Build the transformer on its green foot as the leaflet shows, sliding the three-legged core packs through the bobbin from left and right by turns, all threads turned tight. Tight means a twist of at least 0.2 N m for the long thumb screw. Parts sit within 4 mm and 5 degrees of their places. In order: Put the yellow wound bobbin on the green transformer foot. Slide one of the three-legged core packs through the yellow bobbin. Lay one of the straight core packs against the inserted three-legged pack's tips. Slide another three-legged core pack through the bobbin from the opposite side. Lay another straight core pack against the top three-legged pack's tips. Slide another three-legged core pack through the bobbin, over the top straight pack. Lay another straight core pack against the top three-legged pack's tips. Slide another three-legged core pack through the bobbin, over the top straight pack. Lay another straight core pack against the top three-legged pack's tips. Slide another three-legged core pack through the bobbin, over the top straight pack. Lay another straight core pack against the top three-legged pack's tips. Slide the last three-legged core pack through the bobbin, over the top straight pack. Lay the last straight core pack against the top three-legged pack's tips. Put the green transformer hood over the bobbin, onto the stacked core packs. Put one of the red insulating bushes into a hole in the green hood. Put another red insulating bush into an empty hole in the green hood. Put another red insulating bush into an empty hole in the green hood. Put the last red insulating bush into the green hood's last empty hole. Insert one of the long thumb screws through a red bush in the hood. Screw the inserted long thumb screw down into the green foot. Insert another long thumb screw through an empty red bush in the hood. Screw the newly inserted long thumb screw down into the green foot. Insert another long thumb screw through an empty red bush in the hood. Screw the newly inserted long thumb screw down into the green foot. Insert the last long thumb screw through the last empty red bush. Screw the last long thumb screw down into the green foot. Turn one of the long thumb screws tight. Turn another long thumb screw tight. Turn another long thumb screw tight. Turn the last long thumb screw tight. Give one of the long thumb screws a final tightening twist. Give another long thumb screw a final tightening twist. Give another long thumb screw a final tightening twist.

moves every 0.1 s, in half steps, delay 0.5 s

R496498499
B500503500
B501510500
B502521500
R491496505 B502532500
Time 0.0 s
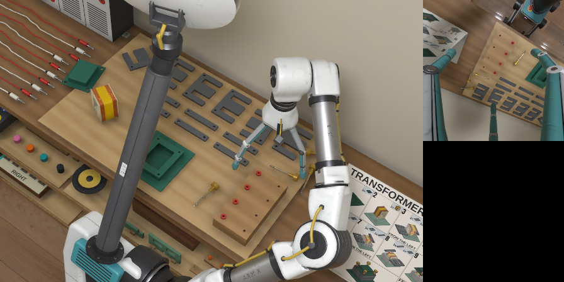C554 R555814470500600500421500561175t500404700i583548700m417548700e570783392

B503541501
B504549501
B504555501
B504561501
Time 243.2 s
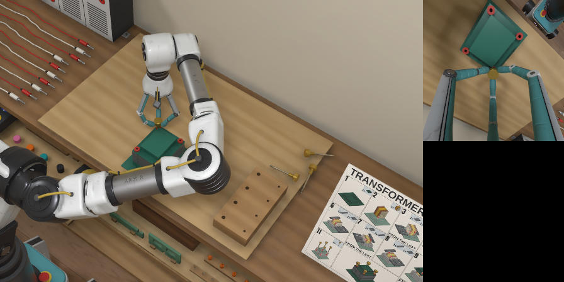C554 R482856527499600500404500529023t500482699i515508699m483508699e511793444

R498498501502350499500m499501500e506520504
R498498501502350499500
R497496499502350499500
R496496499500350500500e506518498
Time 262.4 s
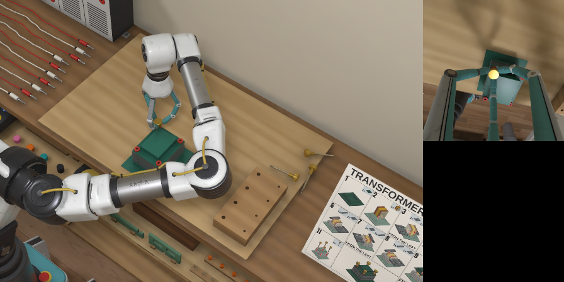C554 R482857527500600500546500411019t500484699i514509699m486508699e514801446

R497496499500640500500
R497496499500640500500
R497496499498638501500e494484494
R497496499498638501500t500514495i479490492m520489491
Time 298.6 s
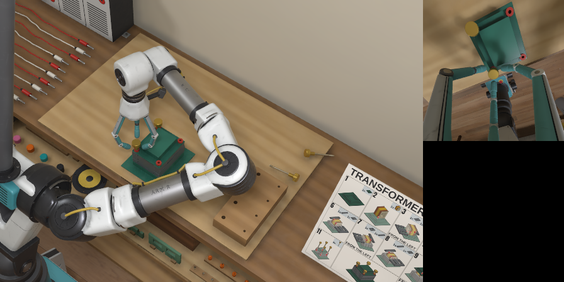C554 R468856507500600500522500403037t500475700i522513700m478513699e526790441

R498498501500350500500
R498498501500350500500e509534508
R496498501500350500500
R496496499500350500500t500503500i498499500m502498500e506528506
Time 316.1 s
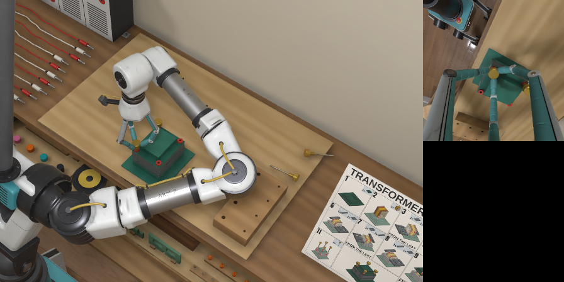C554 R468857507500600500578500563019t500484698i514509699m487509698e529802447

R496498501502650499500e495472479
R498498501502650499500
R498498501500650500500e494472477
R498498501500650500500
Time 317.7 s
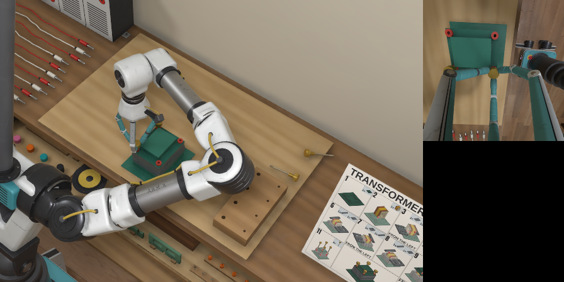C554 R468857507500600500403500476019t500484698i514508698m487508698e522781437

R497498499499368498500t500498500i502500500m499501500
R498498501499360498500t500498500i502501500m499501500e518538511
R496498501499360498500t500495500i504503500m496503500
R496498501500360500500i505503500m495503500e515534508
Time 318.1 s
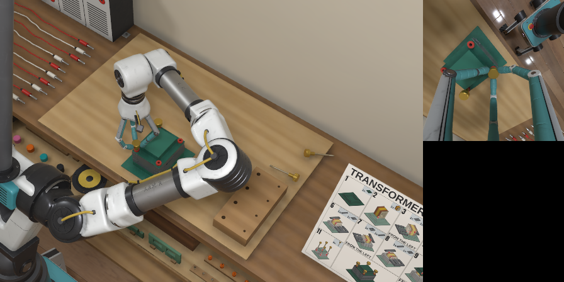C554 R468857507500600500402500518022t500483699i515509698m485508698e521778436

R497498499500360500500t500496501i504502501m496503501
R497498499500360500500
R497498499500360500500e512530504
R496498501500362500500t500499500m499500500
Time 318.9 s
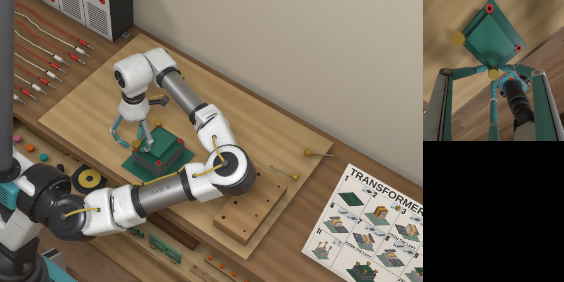C554 R468857507500600500489500401037t500475700i522512699m479513700e526789441

R496498499499360498500t500503500i498499500m502499500e508530510
R498498501500360500500t500508500i493496500m507496500
R498498501500360500500t500502500i498499500m502499500e508528504
R498498501500362500500t500507498i491495497m509495497
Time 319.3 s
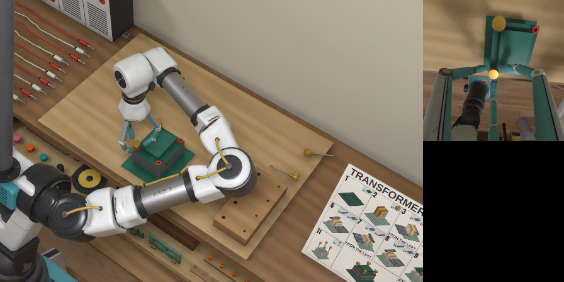C554 R468857507500600500567500425038t500474699i522512699m478513699e527794443

R496498499500368500500t500504500i497498500m503498500
R496498499500408500500i497498501m503498501
R498498501500452500500t500501500i498498500m502499500
R497498499t500507497i490493496m511495496
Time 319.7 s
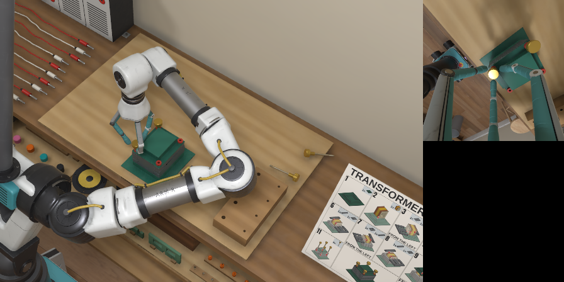C554 R468857507500600500600500500027t500480700i517510699m482510699e528799445

Rt500509496i487492494m514493494
Rm513494495
R497496499500508500500
R497496499500546500500e497488491
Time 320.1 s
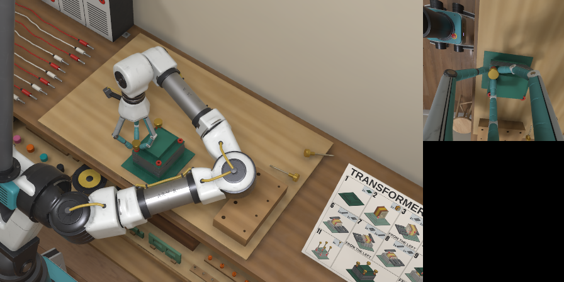C554 R468857507500600500583500556022t500482700i515509700m484508700e529803447

R497496499500590500500
R496496499500622500500i487493495
R496496499500636500500e497478484
R496496501500638500500
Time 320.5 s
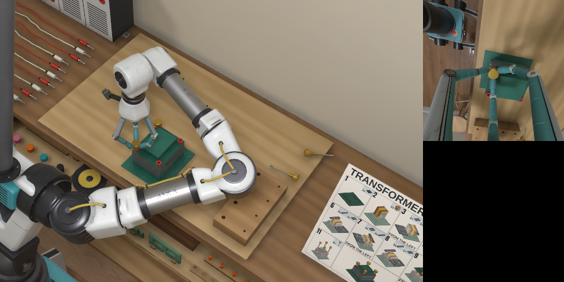C554 R468857507500600500582500557020t500483698i514508699m486508699e529803446

R496496501500640500500e494472483
R496496501500640500500
R498496501500640500500
R498496501500640500500e494476481
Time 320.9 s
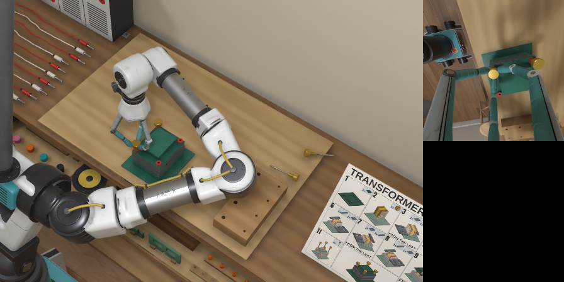C554 R468857507500600500600500499020t500483698i515508699m487509699e529799445

R498496501500640500500
R496496499500640500500i485493494m512492495e492472482
R497496499500640500500t500510497i483492493m514491494
R498496501500640500500t500507498i486494495m511493496e492474482
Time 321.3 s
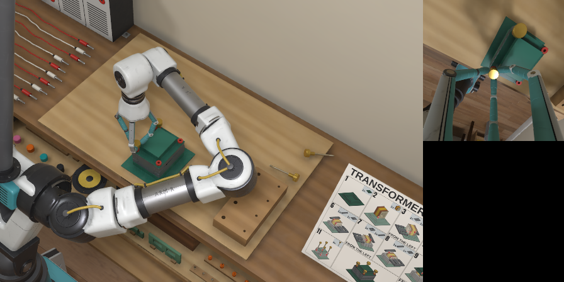C554 R468857507500600500566500425020t500484698i515508699m486509699e527794443

R497496499500640500500
R496496499500640500500e489472485
R496496499500640500500
R496496501500640500500e486468484
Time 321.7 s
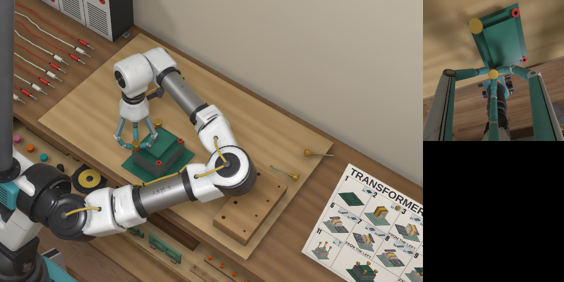C554 R468857507500600500488500401020t500484698i514508699m486508698e526789441

R498496501500640500500
R498496501500640500500
R497496499500624500500t500506498i490495496m509495496e487474485
R497496499500548500500t500502500i496498499m503498499
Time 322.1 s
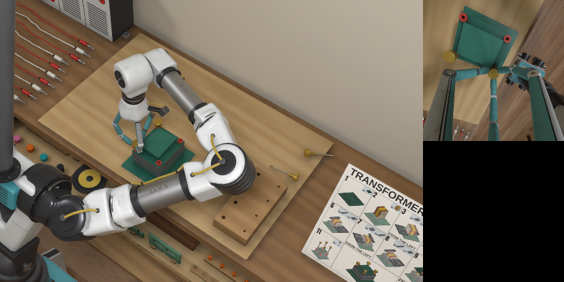C554 R468857507500600500418500442020t500483698i514508699m486508699e524784439

R497496499500460500500t500499500i501500500m499500500
R497498499500396500500t500499500i501501500m499500500
R498498501500370500500t500498500i502501500m499501500e517534507
R496498499499364498500t500498500i502501500m499502500
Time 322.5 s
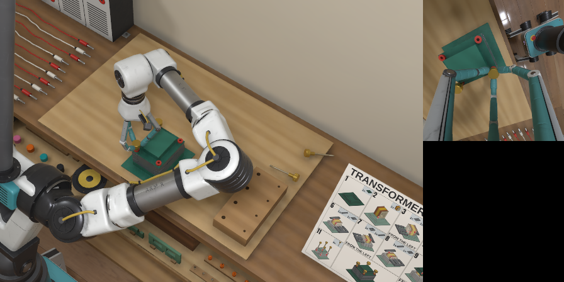C554 R468857507500600500402500520020t500483698i515508699m486509699e521778437

R496498499499364498500t500495500i504502500m496503500
R497498499499364498500i504503500m495503500
R498498501500364500500t500496500i504502500e515534506
R498498501500364500500t500498501
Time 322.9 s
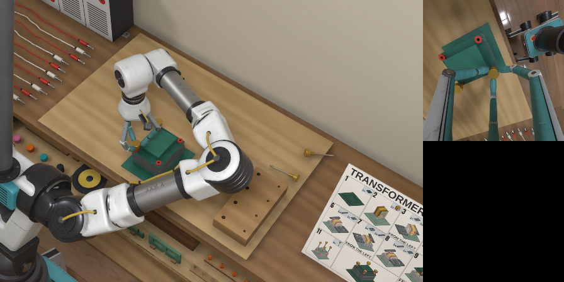C554 R468857507499600500402500481024t500481699i516509699m484509699e523781437

R497496499500364500500
R497498499500362500500m499500500e512532504
R497498499500362500500
R496498499502364499500
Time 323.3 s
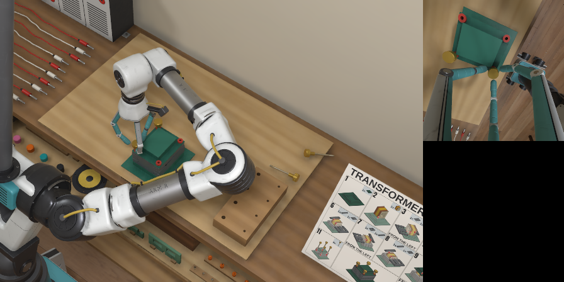C554 R468857507500600500447500415035t500476699i521512699m479512699e525786440

R496498499502364499500e509530508
R498498501500364500500
R497498499500364500500
R498498501500364500500e509534508
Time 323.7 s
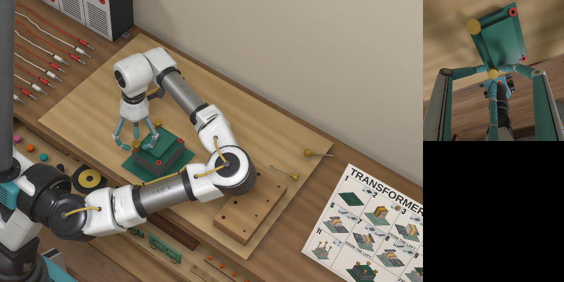C554 R468857507500600500526500403037t500475700i522512699m478512699e526791442

R498498501500364500500t500503500i498499500m502499500
R497496499499364498500t500509500i493497500m506496500e508528506
R496498499499364498500t500501500i499500500m501500500
R496498499499362498500t500506498i493496498m507496498e506526506
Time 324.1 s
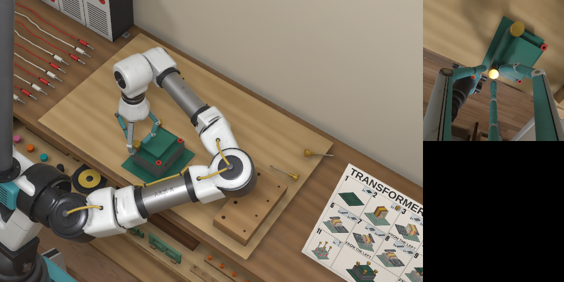C554 R468857507500600500588500453037t500475700i522512699m478512699e528796444

R496498501500370500500t500503500i499499501m501500501
R497498499500408500500i497498501m503498501
Rt500499500i500500501m500500501
Rt500506498i492495497m508495497
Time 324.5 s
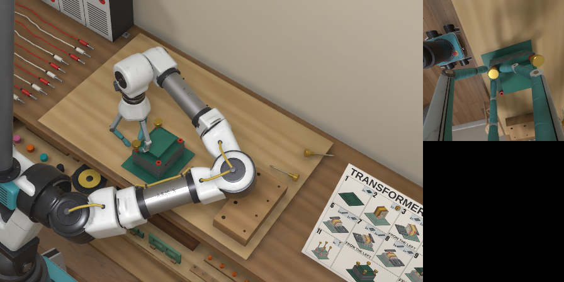C554 R468857507500600500595500532027t500481700i518510699m482510699e529801446

Rt500512495i485491493m515491493
Rt500510497i487492495m512493495
R496496499500506500500t500511496i484491494m514492494
R496496499500538500500t500519492i474485488m524486489
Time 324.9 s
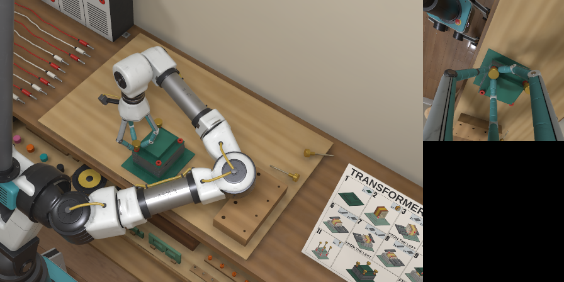C554 R468857507500600500561500580023t500482700i516509700m484509700e529804447

R496496501500576500500t500523491i470482485m529484486e501486485
R496496501500602500500m529483486
R498496501500614500500i470482485
R498496501500616500500e497480484
R498496501500616500500
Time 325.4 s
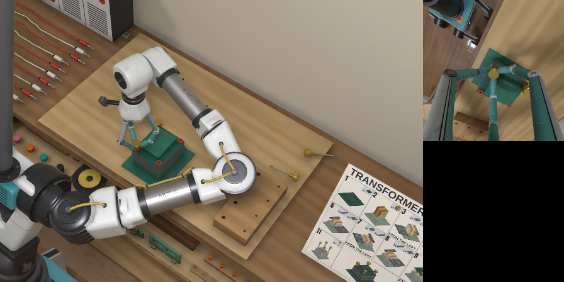C554 R468857507500600500561500579019t500484698i514509699m486508698e529804447

R498496501502616499500t500524490i467482484m530481485
R498496501500616500500t500528488i463479480m534479481e496480487
R498496501500618500500t500532486i459477477m538476478
R498496501500614500500t500533485i457476475m540475476
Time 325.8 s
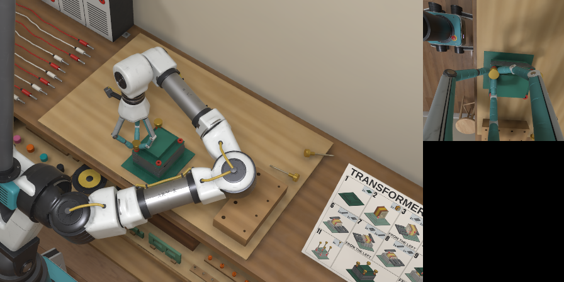C554 R468857507500600500595500531018t500485698i514508698m487508698e529801446

R498496501500600500500m539475477
R498494501500582500500e497484486
R498494501500570500500
R500494500500566500500
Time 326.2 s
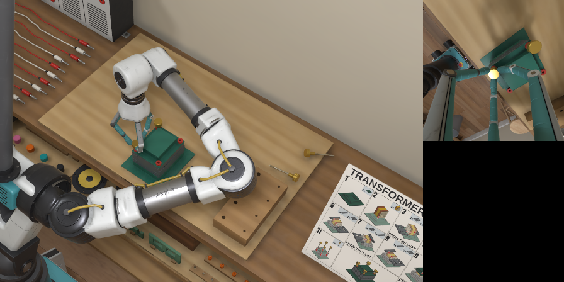C554 R467857507500600500593500463018t500485698i514508698m488508698e528796444

R500496500500564500500
R500496500500564500500i455478475m537473477
R500496500499564498500e498486488
R499494498501562497500
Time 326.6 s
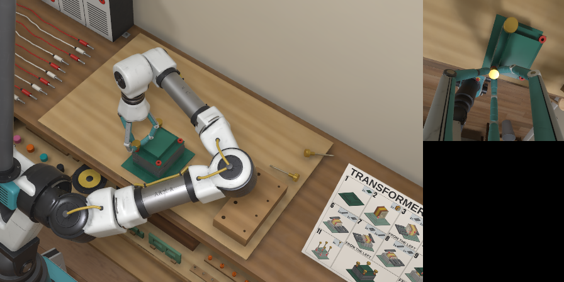C554 R467857507500600500558500419018t500485697i515507698m488509698e527793443

R499494498500550500500
R499494498500538500500
R499496498500528500500i454479474m536472477
R499496498500524500500
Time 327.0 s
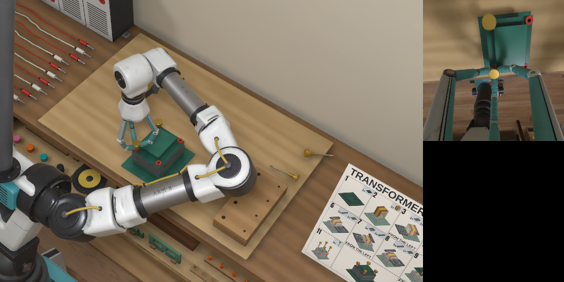C554 R467857507500600500523500403018t500485697i515507698m489509698e526791442

R499494498500522500500
R499494498500520500500
R499494498499520498500
R499496498499522498500
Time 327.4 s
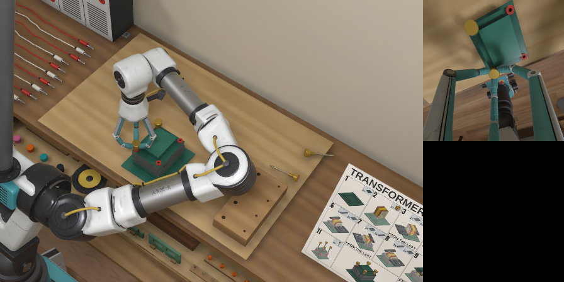C554 R467857507500600500495500400018t500485697i515507698m489509698e526789441

R499496498500522500500m536471477
R499494498500522500500
R499494498500522500500
R499496498500522500500
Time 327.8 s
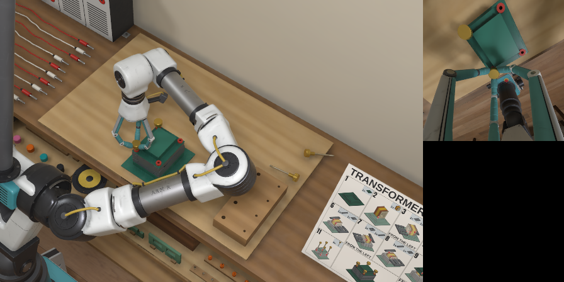C554 R467857507500600500482500402018t500485697i515508698m488509698e526789441

R499496498500522500500
R499496498500520500500t501532486i454480475m536470477e499496492
R499494498500520500500
R497494497499522498500
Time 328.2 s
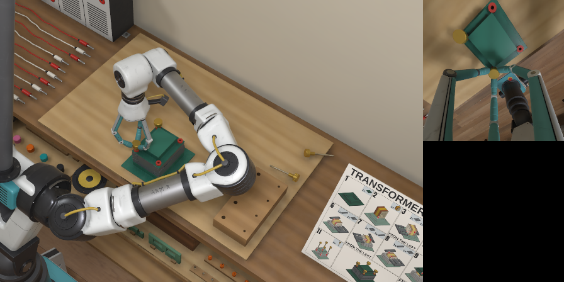C554 R467857507500600500469500405018t500485697i515508698m488509698e526788440

R497496497499522498500
R497496499500524500500
R499496496500536500500
R499494496500548500500
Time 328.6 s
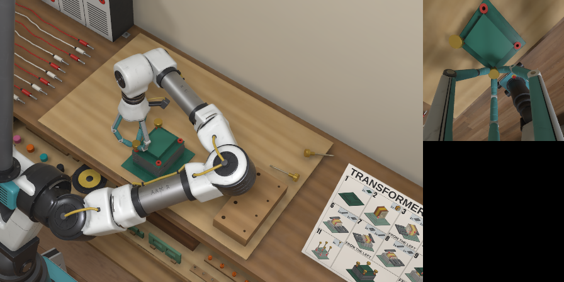C554 R467857508500600500458500409018t500485697i515508698m488509698e525787440

R497494497500546500500
R497496497500536500500e496488489
R497496497500526500500t501533485i453481474m535469476
R497498499500498500500e503506497
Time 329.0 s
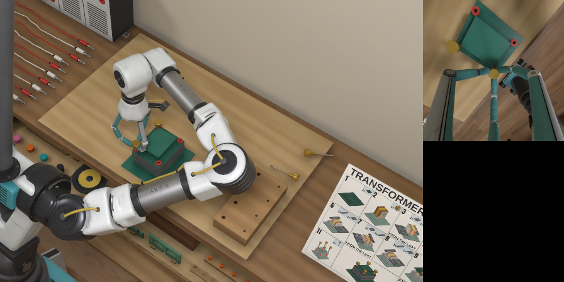C554 R467857508500600500446500416018t500485697i515508698m488508698e525787440

Re506514500
hold
hold
hold
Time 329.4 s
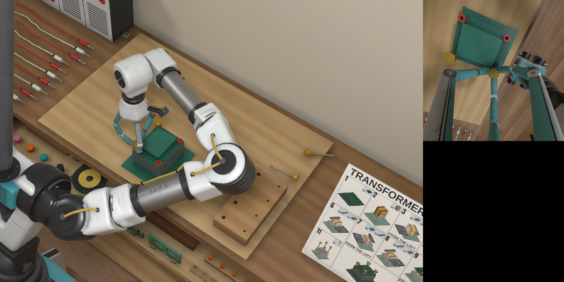C554 R467857508499600500427500432018t500485697i515508698m488508698e524784439

Rt501528488i461482479m533476481
Rt500512496i483492494m514489494
Rt500499500i500500501m500500501
Rt500499500i501501500m499500500
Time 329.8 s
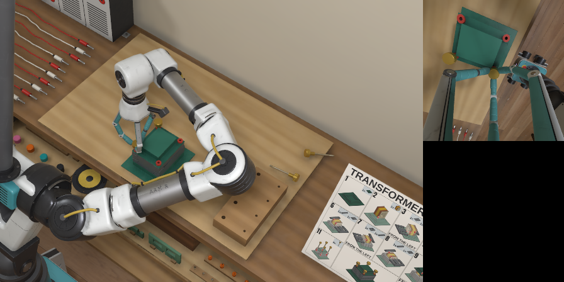C554 R468857507499600500429500430018t500485697i514509698m487508698e524786439

Rt500499500i501501500m499500500
Rt500499499i501501499m498500499
Rt500496500i503503500m496502500
Rt500490501i507504500m491505500
Rt500491502i507504501m492504501
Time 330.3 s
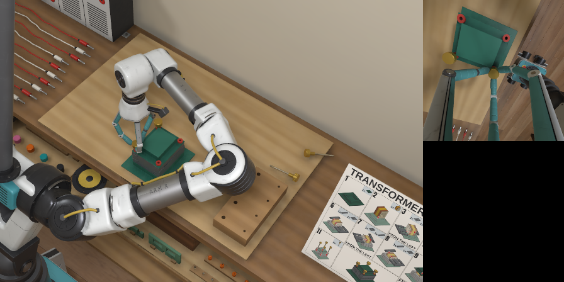C554 R467857507499600500429500430022t500483698i516509699m486509699e524786439

Rm495503501
R496496499
R496486499
R497472499t500501500
R513458502500506500500
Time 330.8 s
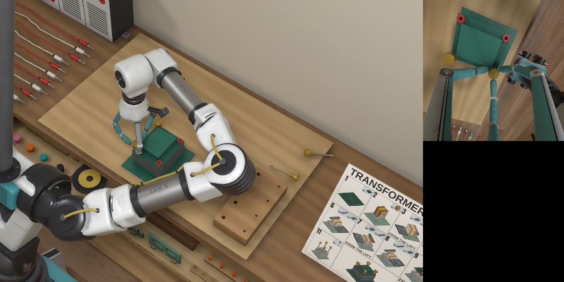C554 R468857507499600500429500430037t500475698i521513699m479512699e524786439

R533450504499514498500
R567466505499528498500
R597488507499540498500
R620508510501548497500
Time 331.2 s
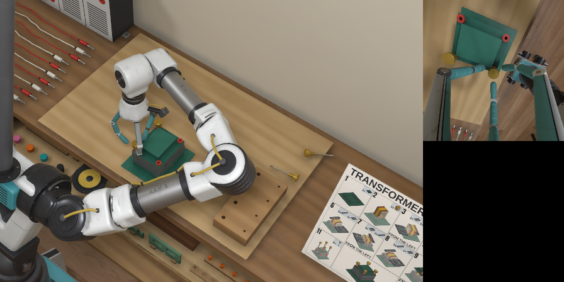C554 R467856507499600500429500430043t500472699i524514699m476514699e524785439

R628516510501552497500e513530451
R628518512501552497500e511526456
R628518510501554497500
R628518512501554496500
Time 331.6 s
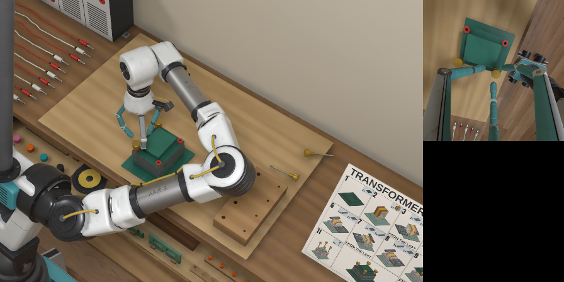C554 R475850508500600500422500438042t500473699i524514699m476514699e525786434

R630518511501554496500
R628516512501552496500
R628516510501552497500
R628518510501552497500
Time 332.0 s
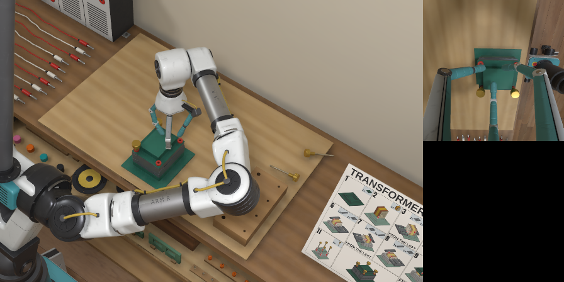C554 R497853510500600500407500464042t500473699i524514699m476514699e527790426

R628518512501552497500e503508509
R628516512501552496500
R628516512503552495500
R628516510503552495500
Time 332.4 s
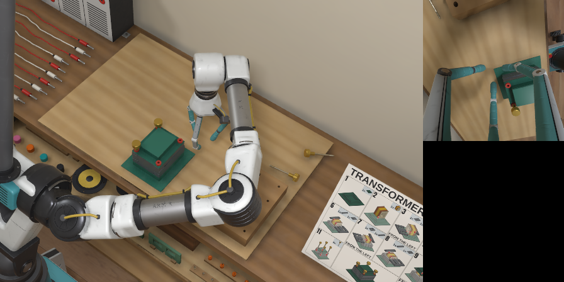C554 R521856512501600500400501496042t500473699i524514699m476514699e528794424

R630518511503552495500
R628516510503552495500
R628516510503552495500
R628516510503552497500
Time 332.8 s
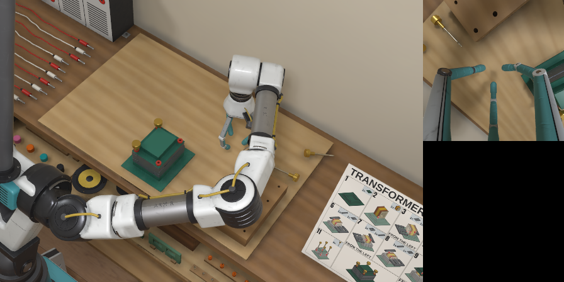C554 R543859514502600500404502527042t500473699i524514699m476514699e529795427

R626516510503552497500
R618518511503548497500
R604518509503544495500
R578520507501534496500
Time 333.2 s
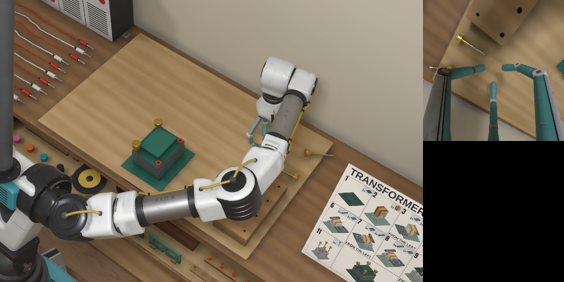C554 R567863516503600500417503556042t500473699i524514699m476514699e529798435

R546524504501520496500
R517522501
hold
hold
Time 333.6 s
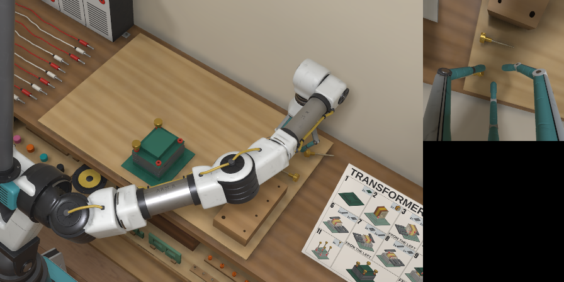C554 R589867518504600500438502578042t500473699i524514699m476514699e528802451

R496498499
hold
hold
R493496498500502500500
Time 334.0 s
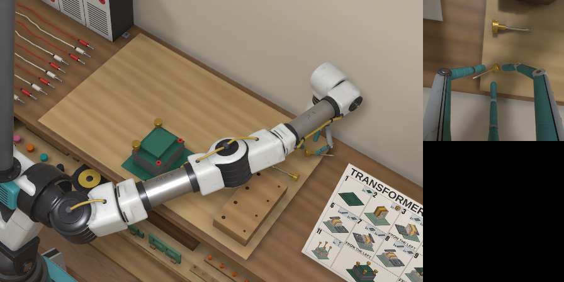C554 R598871519505600500448503585042t500473699i524514699m476514699e527806458

hold
hold
hold
R492508501501498502500
R491518503
